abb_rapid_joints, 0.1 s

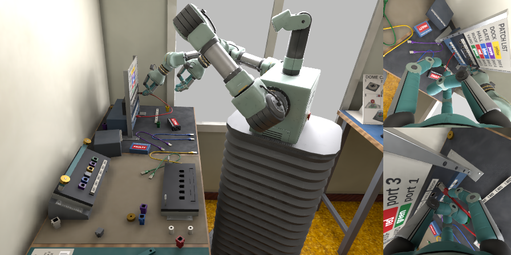R joints 100 17 -113 60 114 -42 -162, 761 -65 162, 55 37 -75, -62 -42 -66, 17, tips 0 28 100, 8 7 147, -9 6 147. L joints 132 5 -112 117 121 -106 -15, 483 46 293, 64 31 -71, 63 31 71, 31, tips 0 -29 102, 18 -11 147, -18 -10 147. Torso joints 374. Base. Camera -113 997 697, 41 -77 -48, -87 -49 5
T_ROB_R: MoveAbsJ [99.5,17.2,-113.0,59.6,114.0,-42.4,-161.6], vmax, fine, tool0;
T_ROB_R: g_MoveTo 16.6;
T_ROB_R: Set_thumb [0.0,27.6,100.0];
T_ROB_R: Set_index [7.8,6.8,146.8];
T_ROB_R: Set_middle [-9.1,6.2,147.1];
T_ROB_L: MoveAbsJ [132.3,5.3,-111.8,117.1,120.6,-106.1,-15.3], vmax, fine, tool0;
T_ROB_L: g_MoveTo 31.4;
T_ROB_L: Set_thumb [0.0,-28.5,102.0];
T_ROB_L: Set_index [18.5,-11.1,146.9];
T_ROB_L: Set_middle [-18.1,-10.4,146.6];
Set_torso [373.9];
Set_base [0.0,0.0,0.0];

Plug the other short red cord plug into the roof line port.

T_ROB_R: MoveAbsJ [98.6,15.8,-111.2,55.8,117.2,-45.8,-164.7], vmax, fine, tool0;
T_ROB_R: g_MoveTo 17.6;
T_ROB_R: Set_thumb [0.0,27.6,100.6];
T_ROB_R: Set_index [-11.5,2.9,136.2];
T_ROB_R: Set_middle [11.0,3.1,136.3];
T_ROB_L: g_MoveTo 31.1;
T_ROB_L: Set_thumb [0.0,-28.4,102.1];
T_ROB_L: Set_index [18.3,-11.4,147.1];
T_ROB_L: Set_middle [-18.1,-10.3,146.5];
Set_base [0.0,-0.2,0.0];
